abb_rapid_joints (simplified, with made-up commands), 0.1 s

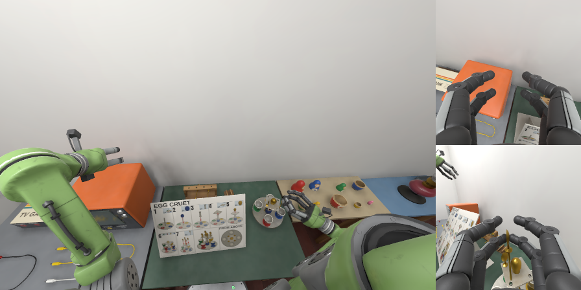R joints 74 -28 79 17 149 -151 40, 369 -366 1065, 77 63 10, 64 -77 0, 18, tips 18 -17 147, 18 17 146, -18 7 146, -18 -8 146. L joints 21 -26 83 97 59 -133 133, 507 317 1303, 76 12 -64, 15 -99 0, 46, tips 18 31 146, 18 -32 146, -18 -31 147, -18 31 146. Torso joints 831. Base. Camera 113 -14 1683, 72 -11 -69, -16 -99 0
T_ROB_R: MoveAbsJ [73.7,-28.4,78.8,17.3,148.9,-150.6,40.5], v10, fine, tool0;
T_ROB_R: g_MoveTo 18.4;
T_ROB_R: Set_thumb [18.4,-17.4,146.9];
T_ROB_R: Set_index [18.4,17.1,146.5];
T_ROB_R: Set_middle [-18.4,7.4,145.8];
T_ROB_R: Set_ring [-18.4,-7.8,146.2];
T_ROB_L: MoveAbsJ [21.2,-25.5,82.8,97.2,58.6,-132.7,133.2], v10, fine, tool0;
T_ROB_L: g_MoveTo 46.4;
T_ROB_L: Set_thumb [18.0,30.8,146.4];
T_ROB_L: Set_index [18.4,-31.5,146.3];
T_ROB_L: Set_middle [-18.4,-30.6,146.8];
T_ROB_L: Set_ring [-18.4,30.9,146.4];
Set_torso [831.2];
Set_base [0.0,0.0,0.0];

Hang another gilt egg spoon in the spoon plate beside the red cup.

T_ROB_R: MoveAbsJ [73.7,-26.5,76.9,15.9,149.9,-151.3,40.4], v80, fine, tool0;
T_ROB_R: g_MoveTo 18.8;
T_ROB_R: Set_thumb [18.4,-18.1,146.9];
T_ROB_R: Set_index [18.4,16.6,146.5];
T_ROB_R: Set_middle [-18.4,-6.0,139.1];
T_ROB_R: Set_ring [-18.4,5.8,139.6];
T_ROB_L: MoveAbsJ [21.1,-25.5,82.8,97.2,58.6,-132.7,133.3], v10, fine, tool0;
T_ROB_L: g_MoveTo 46.1;
T_ROB_L: Set_index [18.4,-31.6,146.3];
T_ROB_L: Set_middle [-18.4,-30.7,146.7];
T_ROB_L: Set_ring [-18.4,31.1,146.4];
